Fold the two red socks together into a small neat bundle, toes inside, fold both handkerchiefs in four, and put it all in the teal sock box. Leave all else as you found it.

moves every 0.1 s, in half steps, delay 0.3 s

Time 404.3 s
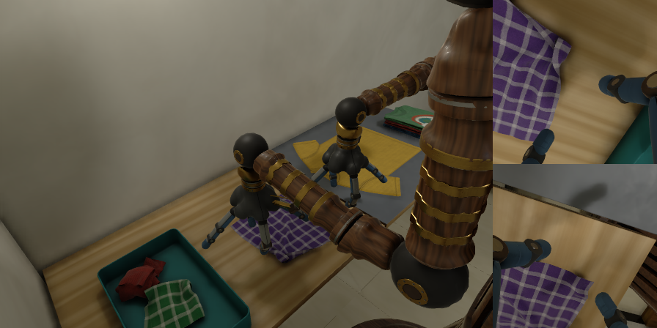C535 R561670450500600500527500404084t500448679i646500657m500552679r354500657e654577492 L493669408500600500532500405085t500552679i646500657m500447679r354500657e562613331

R438490510500464500500 L509494533500470500500
R421490507500476500500 L523496536500480500500
R425490506500484500500 L526496530503488500500
R446490502499492501500 L522498520503494500500
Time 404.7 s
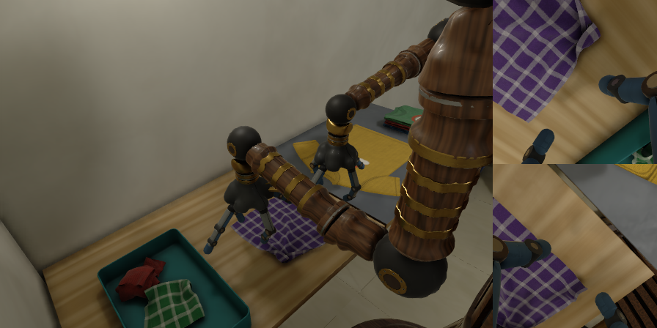C535 R555669454500600500565500424084t500448679i646500657m500552679r354500657e642568500 L490668414500600500563500422085t500552679i646500657m500447679r354500657e557613335

R472494499 L514498512
R490496498501500501500 L507498504500500500500
R500498500501500501500
hold
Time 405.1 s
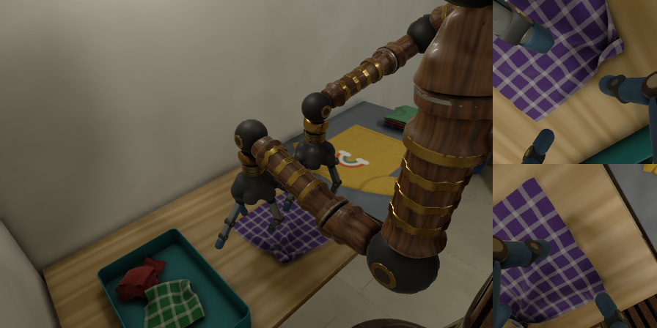C535 R539667455501600500575499433084t500448679i646500657m500552679r354500657e628565499 L494667421500600500571500430085t500552679i646500657m500447679r354500657e555613337

R501500499
R500504497t500505500m500496500 L500504497t500494500m500504501
R502514496 L502512496
R502526493500498500500t500505500m500496500 L502526496t500494500m500505500
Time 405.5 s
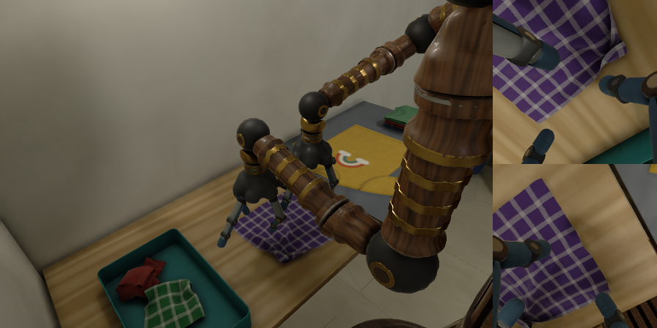C535 R538667455500600500575500434084t500448679i646500657m500552679r354500657e627565499 L495667422500600500571500430085t500552679i646500657m500447679r354500657e555613337

R502540490t500505500m500496500 L502540493500502500500t500494500m500506500
R502552490500498500500t500505500m500496500 L502552493t500494500m500506500
R500558489t500505500m500496500 L503558494t500494500m500506500
R499558493t500505500m500496500 L503558494t500494500m500506500
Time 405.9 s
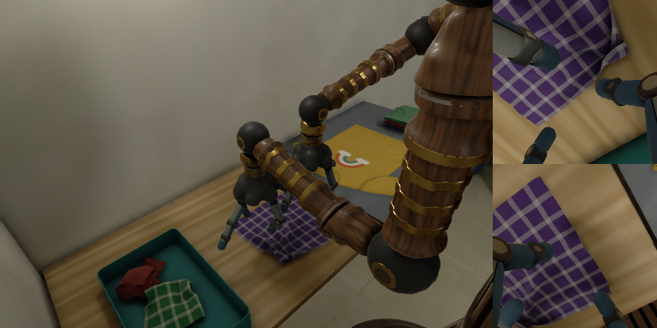C535 R538670455500600500575500434076t500453679i646500657m500548679r354500657e626566498 L495670421500600500571500430076t500546679i646500657m500451679r354500657e556613337

R502554496t500505500m500496500 L502554496t500494500m500506500
R503544497501498501500t500505500m500496500 L501544499501502501500t500494500m500506500
R501532499t500505500m500496500 L503530500t500494500m500506500
R501518499t500505500m500496500 L501516499t500494500m500506500
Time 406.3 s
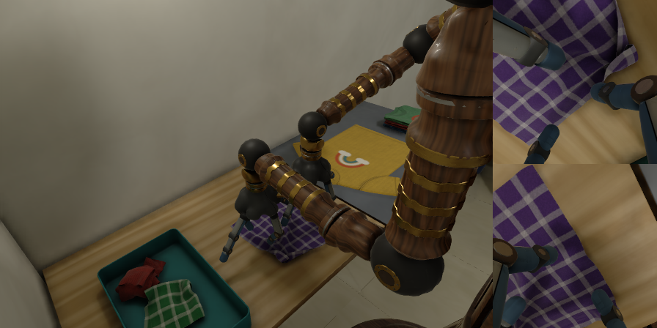C535 R538682453501600500576499435065t500459679i646500657m500544679r354500657e624571494 L495682420500600500570500429061t500538679i646500657m500458679r354500657e557613336

Rt500505500m500496500 L501506499t500494500m500506500
Rt500499500m500496500 Lt500501500m500506500
Rm500496500 Lt500502500m500506500
Rm500496500 Lm500506499
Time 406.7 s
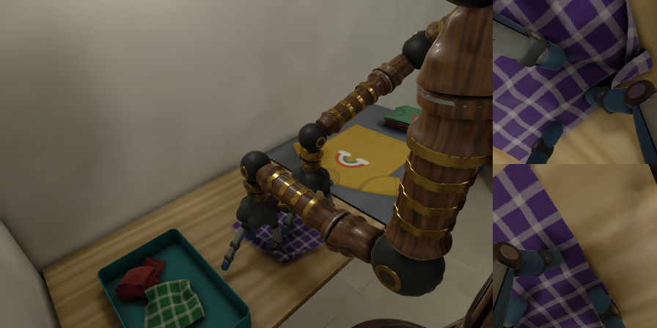C535 R538690453500600500576500435053t500466679i646500657m500539678r354500657e623574491 L495690420500600500570500428046t500531679i646500657m500465679r354500657e557613336

R500502500m500497501 Lm500506499
Rm500497501 Lm500506500
Rm500497501 Lm500505500
Rm500497501 Lm500505500
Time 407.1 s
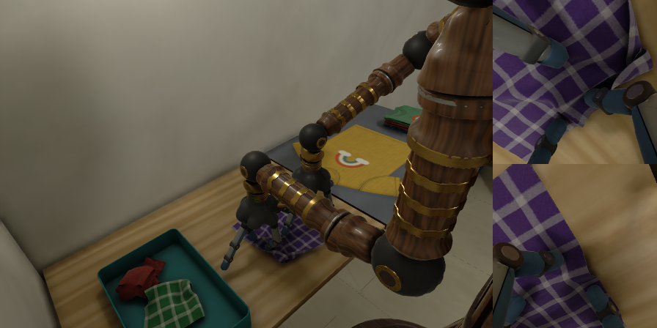C535 R538690453500600500576500435047t500467678i646500657m500534678r354500657e623574491 L495690420500600500570501428038t500529678i646500657m500472679r354500657e557613336

Rm500497501 Lm500505500
Rm500497501 Lm500505500
Rm500496501 Lm500505500
Rm500496501 Lm500505500
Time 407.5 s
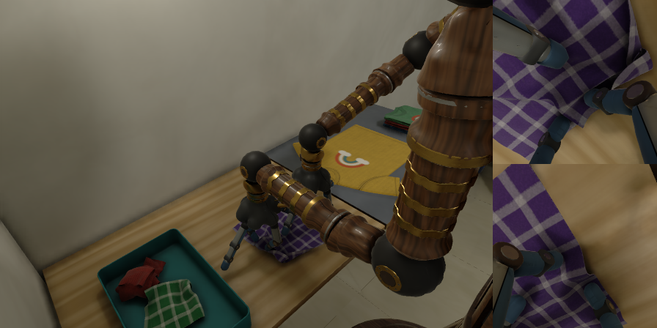C535 R538690452500600500576500435043t500467678i646500657m500529678r354500657e623574491 L495690420500600500570500428032t500529678i646500657m500478679r354500657e557613336

Rm500496501 Lm500505500
Rm500496501 Lm500505500
Rm500496501 Lm500505500
Rm500496501 Lm500505500
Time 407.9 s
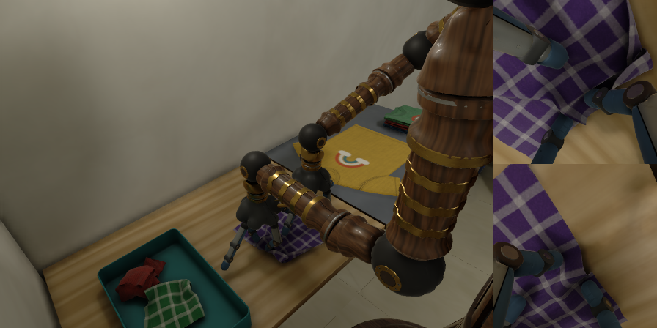C535 R538690452500600500576500435037t500467678i646500657m500524678r354500657e623574491 L495690420500600500570500428026t500529678i646500657m500484679r354500657e557613336

R500500500m500496501 L503500497m500505500
Rm500496501 Lm500506501
Rm499496501 Lm500507501
Rm499496501 Lt500499500m500506500
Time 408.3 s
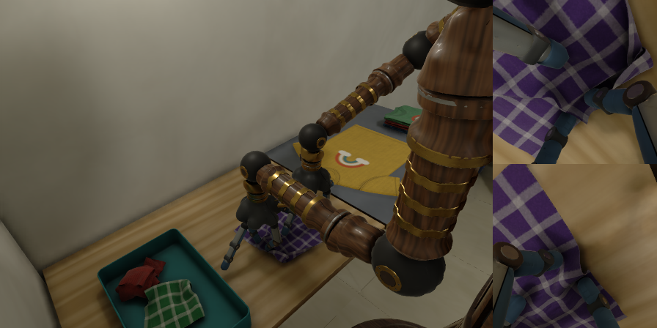C535 R538690452500600500576500435031t500467678i646500657m500517678r354500657e623574491 L495690420500600500570501428021t500529678i646500657m500489679r354500657e557613336

Rm500496500 Lt500488495i496500503m500517487r503500503
Rm500496500 Lt500476488i493500506m500533473r507500506
Rm500495502 Lt500471482i492500506m500538464r507500506
Rm500495503 Lt500475484i492500506m500534470r508500506
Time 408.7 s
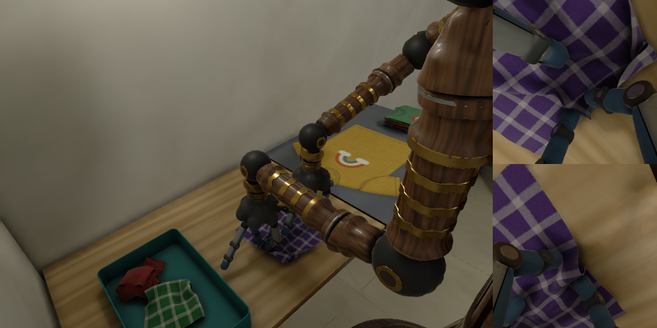C535 R538690452500600500576500435025t500466678i646500657m500511678r354500657e623574491 L495689421499600501570501428015t500530679i646500657m500496681r354500657e557613336

Rm500496501 Li492500506r508500506
Rt500513495i497500503m500485488r504500503 Li492500505r508500506
Rt500524488i492500506m500470473r507500506 Li492500505m500534469r508500505
Rt500502501i501500500m500504503r499500499 Li492500505r508500505
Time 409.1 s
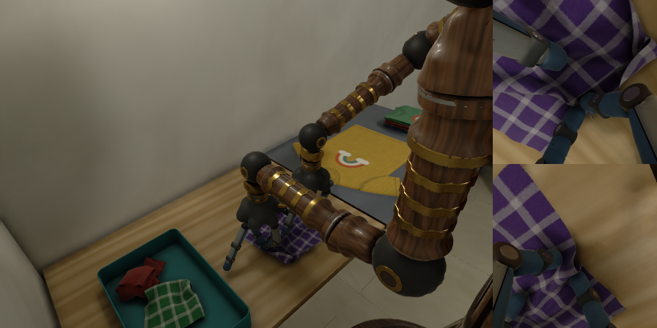C535 R538689452500600500576500435018t500466679i646500657m500503679r354500657e623574491 L496690420500600500570500428000t500523676i638500664m500505674r361500664e557613336

Rt500499501i502500498m500502503r498500498 Li492500504r508500505
Rt500511495i499500501m500486491r502500502 Li492500504r508500505
Rt500523486i492500506m500465472r508500506 Li493500504
Rt500524485m500464469
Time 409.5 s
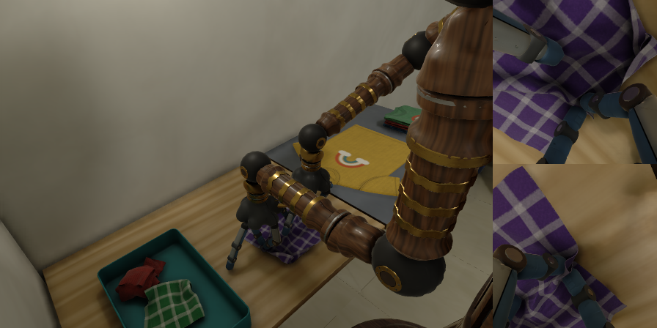C535 R538690453500600500576500435000t500474676i641500662m500493673r358500661e623574491 L495690420500600500570500428000t500523676i628500670m500505675r372500671e557613336

Ri492500506r508500506 Li496500503
Ri492500505r508500505 Li496500502
Ri492500505m500465468r508500505
R501498499i492500505r508500505
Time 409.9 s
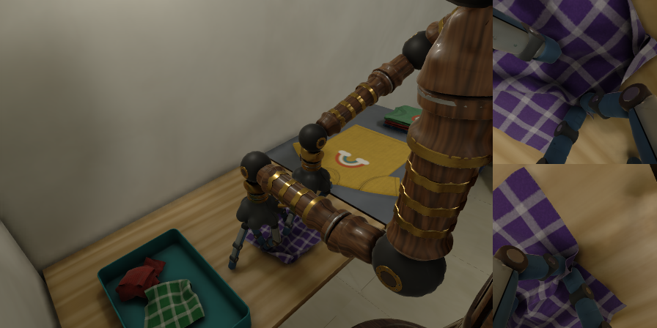C535 R538690453500600500576500435000t500474676i637500664m500493675r363500665e623574491 L496690420500600500570500428000t500523676i620500675m500505675r379500675e557613336

Ri492500505r508500505
Ri492500504r509500505
R501496499i492500504r509500504 L501498499
R501494499i493500504r507500503 L501496499
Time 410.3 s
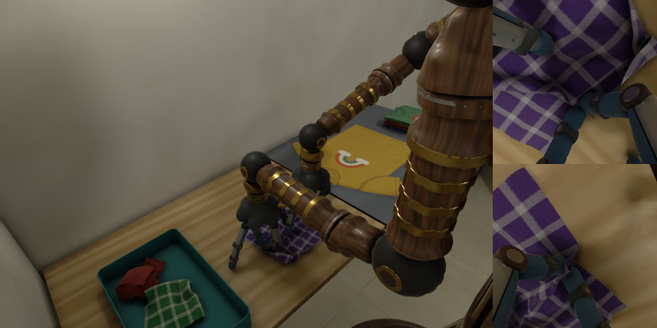C535 R538690453500600500576500435000t500474676i628500670m500493675r372500670e623574491 L496690420500600500570500428000t500523676i616500677m500505675r379500676e557613336

R501492499i495500503 L501492499
R501490499 L501488499
R501482499 L501482499
R501474499r501500501 L500472497
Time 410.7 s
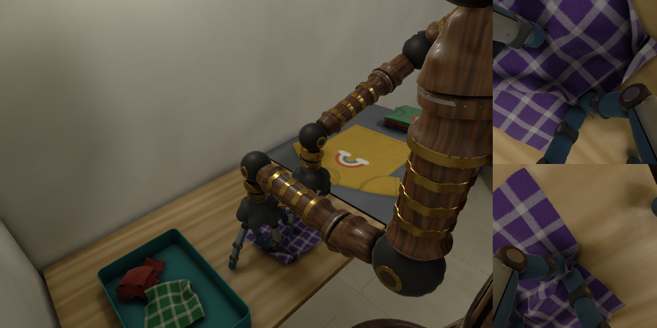C535 R538689453500600500576500435000t500474676i619500675m500493675r382500676e623574491 L496690420500600500570500428000t500523676i616500677m500505675r379500676e557613336

R501468499 L500466497
R501466499 L501466499
R500472500 L500472500
R501482499 L500480500
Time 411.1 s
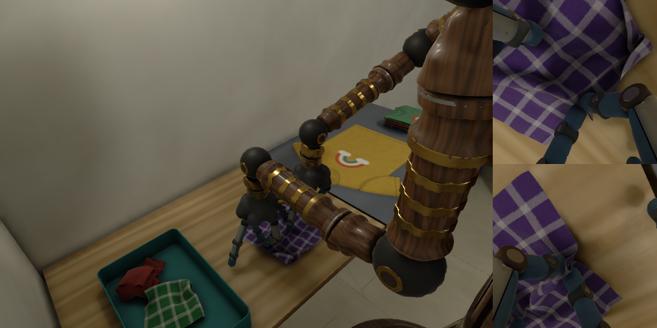C535 R538686453500600500576500435000t500474676i616500677m500493675r384500676e624573493 L495686420500600500570501428000t500523676i616500677m500505675r379500676e557613335

R501490499
L501496499
hold
hold
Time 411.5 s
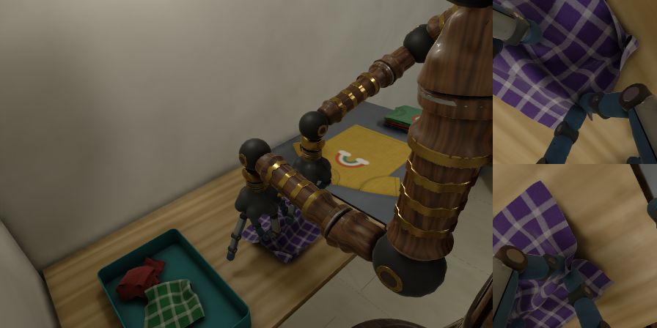C535 R538680453500600500576500435000t500474676i616500677m500493675r384500677e625570495 L495680420500600500570501428000t500523676i616500677m500505675r379500676e557613335

R502496496 L501498499
R501486499 L501486499
R500470500501500501500 L501470499501500501500
R501444501504500504500 L500442500506500503500
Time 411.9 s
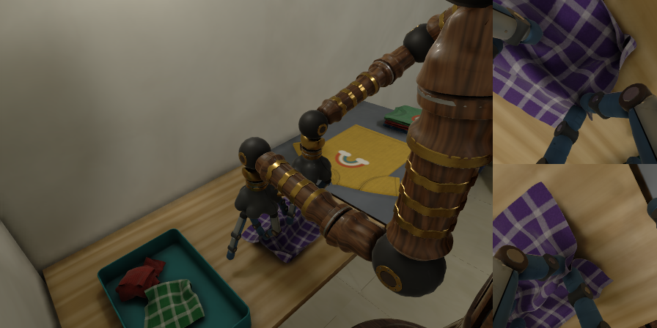C535 R538679453500600500576500435000t500474676i616500677m500493675r384500677e625570495 L495679420500600500570500428000t500523676i616500677m500505675r379500676e557613335

R503418503508500506500 L500418500507500504500
R504406504510500507500 L499408499508498506500
R504410504510500507500 L499410499511498509500
R501432504508500506500 L499432499510500507500
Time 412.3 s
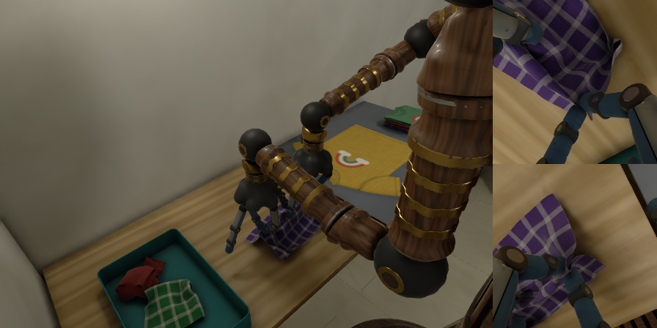C535 R538670453498600502576503435000t500474676i616500677m500493675r384500677e626568497 L495670421498600503570503429000t500523676i616500677m500506674r379500676e558613335

R500458503507500504500 L500460500506500506500
R500482500504500502500 L500482500
hold
hold
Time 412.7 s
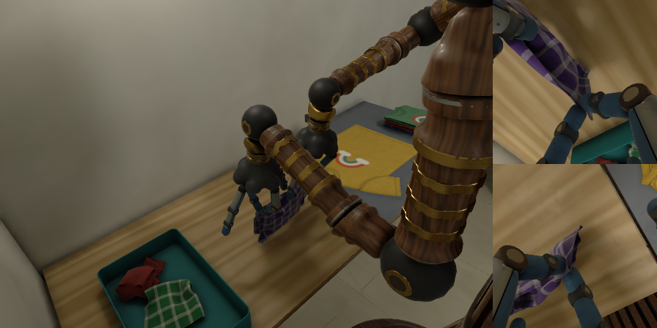C535 R538654454492599509576512436000t500474676i616500677m500493675r384500677e628561503 L495654421493599510570512430000t500523676i616500677m500506674r379500676e560613333

L500500497
hold
hold
hold
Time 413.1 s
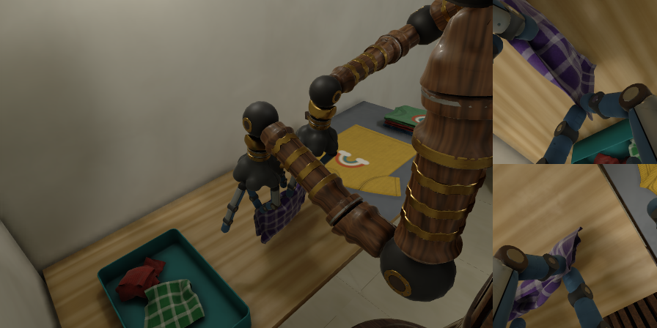C535 R538653455492599510576513436000t500474676i616500677m500493675r384500677e628560503 L495652421492599510570513430000t500523676i616500677m500506674r379500676e560613333

hold
L500500497
hold
hold
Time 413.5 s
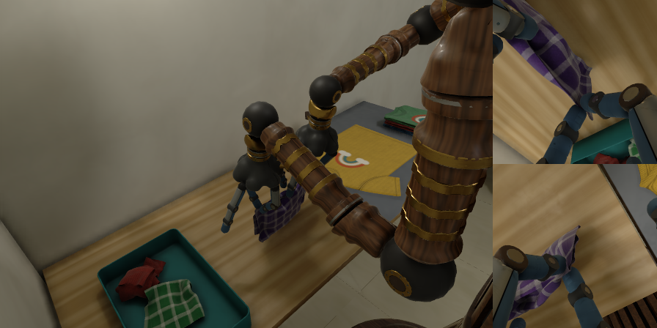C535 R538652455492599510576513436000t500474676i616500677m500493675r384500677e628560503 L494652421492599510570513430000t500523676i616500677m500506674r379500676e560613333

hold
hold
hold
hold
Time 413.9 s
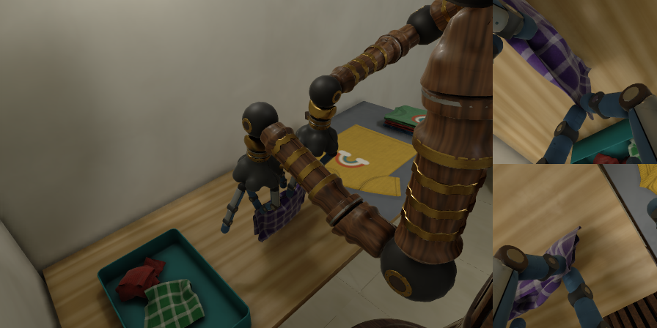C535 R538653455492599510576513436000t500474676i616500677m500493675r384500677e628560503 L494653421492599510570513430000t500523676i616500677m500506674r379500676e560613333

hold
hold
hold
hold
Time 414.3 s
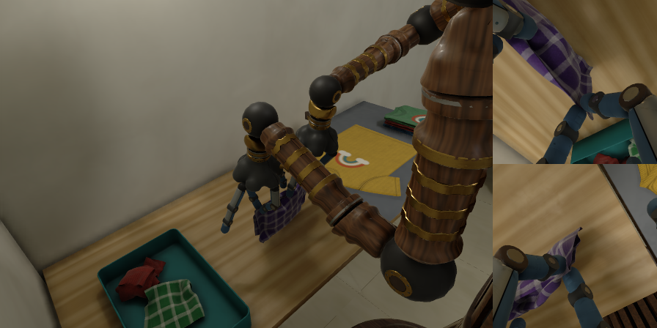C535 R538653455492599510576513436000t500474676i616500677m500493675r384500677e628560503 L494653421492599510570513430000t500523676i616500677m500506674r379500676e560613333

hold
R501500499
R503502500 L500500497
R504504502 L499504496
R507504502 L497506494499500499500
R507504502499500499500 L496504496
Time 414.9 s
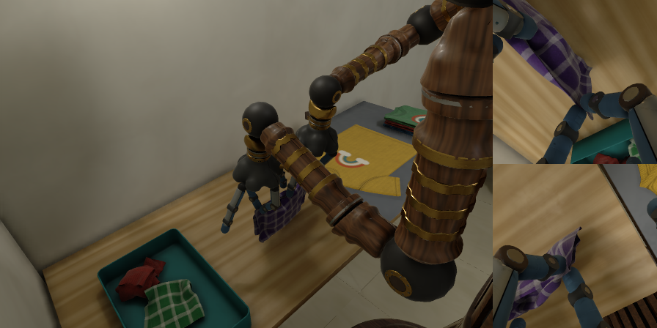C535 R538653455492599510576513436000t500474676i616500677m500493675r384500677e628560503 L494653421492599510570513430000t500523676i616500677m500506674r379500676e560613333

hold
L500500497
hold
hold
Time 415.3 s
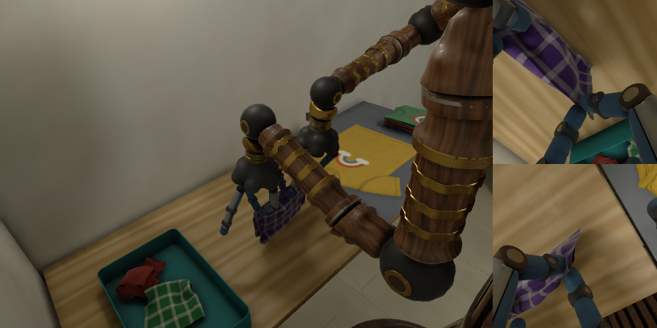C535 R539654456493599509576512436000t500474676i616500677m500493675r384500677e629560503 L493654420493599510570512430000t500523676i616500677m500506674r379500676e559613333

hold
hold
hold
hold
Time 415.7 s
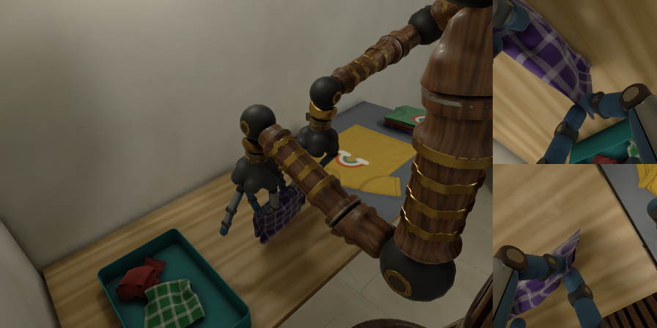C535 R539654456493599509576512436000t500474676i616500677m500493675r384500677e629560503 L493654420493599510570512430000t500523676i616500677m500506674r379500676e560613333

hold
R498506504499500499500 L497506503497500497500
R496516510494500497500 L493516507496500496500
R490532518492500494500 L486532514492500494500
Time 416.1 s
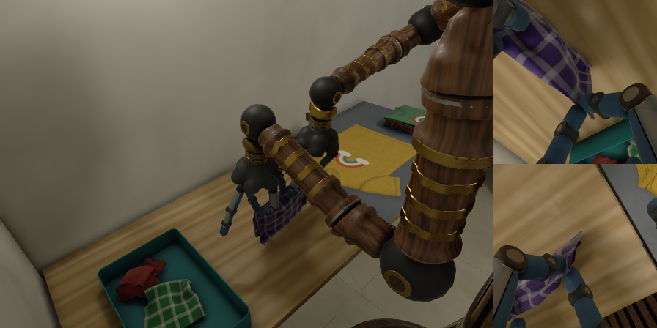C535 R539654456493599509576512436000t500474676i616500677m500493675r384500677e629560503 L493654420493599510570512430000t500523676i616500677m500506674r379500676e560613333

R485546525489498491500 L480544522489500491500
R480552531490498493500 L474550528490502493500
R474552533493500496500 L471552531493500496500
R472550535 L471550533497500497500
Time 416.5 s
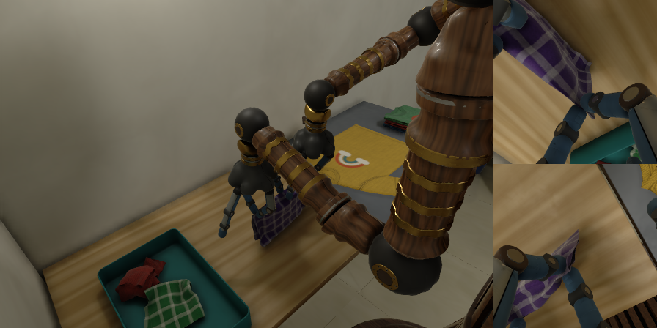C535 R537659459496600505576506436000t500474676i616500677m500493675r384500677e628560503 L491659423496600505570506429000t500523676i616500677m500506674r379500676e556613336

R472546538 L471546536
R471544539 L471544539
R470542538 L471542539
R471538539 L471538539
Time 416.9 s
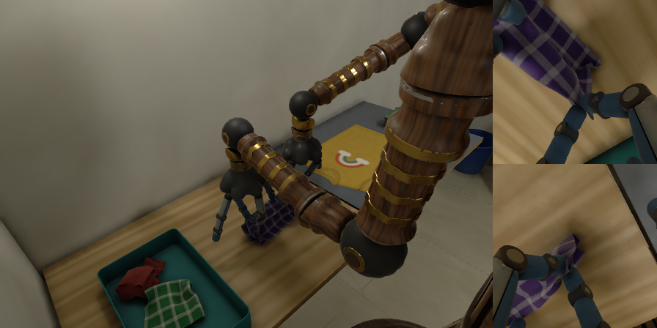C535 R531671466500600500577500436000t500474676i616500677m500493675r384500677e624563500 L485671430500600500570499429000t500523676i616500677m500506674r379500676e546612344

R472534538 L472534538
R474530533 L474530533
R478528526 L480526528
R483524522 L484522521
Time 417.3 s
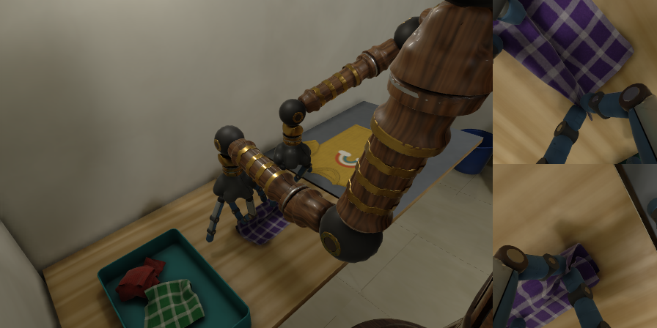C535 R525680475500600500577500436000t500474676i616500677m500493675r384500677e618565496 L478680439500600500570500429000t500523676i616500677m500506674r379500676e538610351

R487520518 L487520518
R491514514500500500500 L490514513
R496508507 L494508508
hold
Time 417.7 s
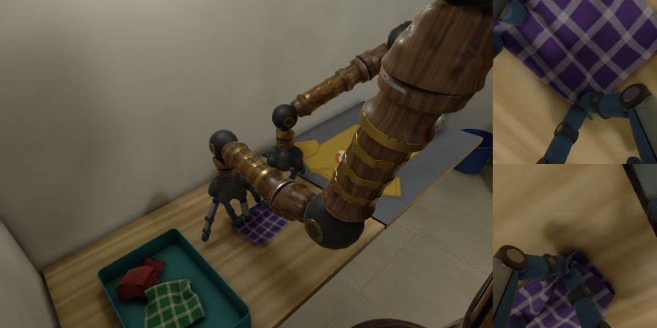C535 R520687481500600500577500436000t500474676i616500677m500493675r384500677e612567493 L473686445500600500570500429000t500523676i616500677m500506674r379500676e532608357

R501498499501500501500
R501498499
hold
R501498499
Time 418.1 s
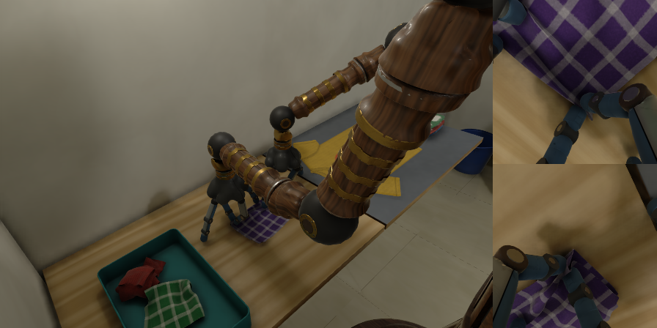C535 R519688483500600500577500436000t500474676i616500677m500493675r384500677e610568491 L472688447500600500570500429000t500523676i616500677m500506674r379500676e530607359

R499494501 L497496503
R496488507 L494492508
R491482514 L488484517
R487478518 L483480522e466484525
R483482522 L477484528e460480530
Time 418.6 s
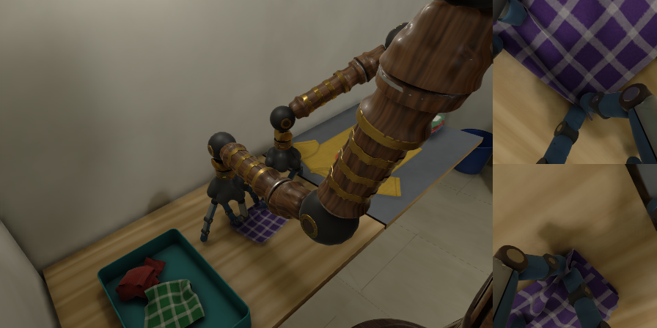C535 R518688483500600500577500436000t500474676i616500677m500493675r384500677e610568492 L472688447500600500570500429000t500523676i616500677m500506674r379500676e530607359

R481492524 L474492528
R480502522 L477498531
R483506522 L477500528
R488506517 L483502519500500500500
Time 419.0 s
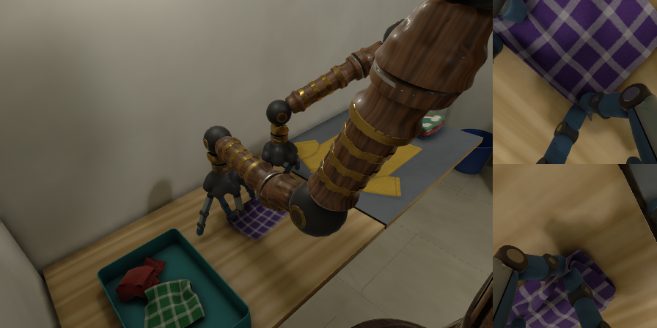C535 R515684487500600500577500436000t500474676i616500677m500493675r384500677e608565492 L468685452500600500570500429000t500523676i616500677m500506674r379500676e524605363

R494502511 L491500511
L497498506
R501498499
hold
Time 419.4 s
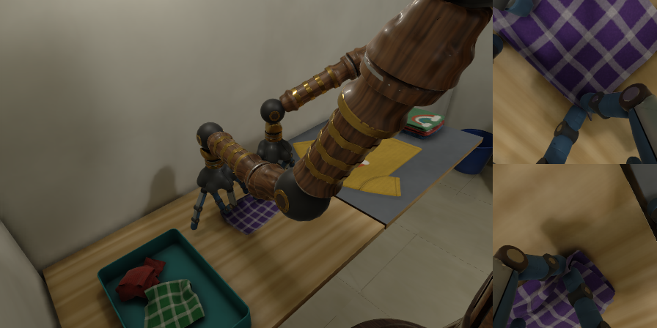C535 R511686492500600500577500436000t500474676i616500677m500493675r384500677e603565490 L463686458500600500570500429000t500523676i616500677m500506674r379500676e519601370

hold
R503490497 L503490497
R504478496 L504478493
R507460493e508482520 L506460492
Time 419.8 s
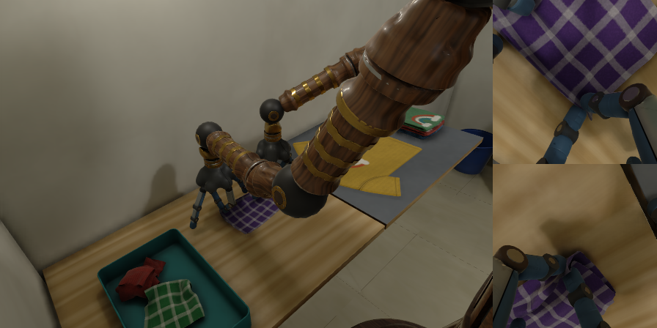C535 R511686493500600500577500436000t500474676i616500677m500493675r384500677e603565490 L462686458500600500570500429000t500523676i616500677m500506674r379500676e518600371

R510446490e514476526 L509448489
R510436490e516474526 L507438490
R507434490501500501500e515474524 L509434492501500501500
R506432494503500503500 L506432494503500503500
